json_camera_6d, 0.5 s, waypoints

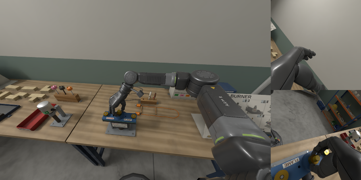R -96 131 530, 0 78 63, -84 34 -42, 20, tips 14 29 124, 24 64 125, 6 63 125, -10 41 58, -21 41 52. L -264 -133 133, 50 -48 72, 84 47 -27, 96, tips 15 12 123, 21 -106 124, 4 -106 125, -13 -107 122, -28 -104 102. Base. Head -15 38. Camera 1428, 1 -78 -63
{"right": {"position": [-0.096, 0.131, 0.530], "rotation": [0.540, 0.531, -0.653, -0.842, 0.341, -0.419], "gripper": 0.020, "thumb": [0.014, 0.029, 0.124], "index": [0.024, 0.064, 0.125], "middle": [0.006, 0.063, 0.125], "ring": [-0.010, 0.041, 0.058], "little": [-0.021, 0.041, 0.052]}, "left": {"position": [-0.264, -0.133, 0.133], "rotation": [0.214, -0.742, -0.635, 0.841, 0.471, -0.267], "gripper": 0.096, "thumb": [0.015, 0.012, 0.123], "index": [0.021, -0.106, 0.124], "middle": [0.004, -0.106, 0.125], "ring": [-0.013, -0.107, 0.122], "little": [-0.028, -0.104, 0.102]}, "base": [0.000, 0.000, 0.000], "head": [-0.262, 0.662]}

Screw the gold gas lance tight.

{"right": {"position": [-0.095, 0.132, 0.529], "rotation": [-0.169, 0.625, -0.762, -0.986, -0.112, 0.127], "gripper": 0.005, "thumb": [0.019, 0.055, 0.114], "index": [0.021, 0.049, 0.120], "middle": [0.006, 0.051, 0.120], "ring": [-0.011, 0.042, 0.056], "little": [-0.021, 0.042, 0.051]}, "left": {"position": [-0.263, -0.133, 0.132], "rotation": [0.215, -0.741, -0.636, 0.841, 0.471, -0.266], "gripper": 0.096, "thumb": [0.015, 0.012, 0.123], "index": [0.021, -0.106, 0.124], "middle": [0.004, -0.106, 0.125], "ring": [-0.013, -0.107, 0.122], "little": [-0.028, -0.104, 0.102]}, "base": [0.000, 0.000, 0.000], "head": [-0.262, 0.662]}
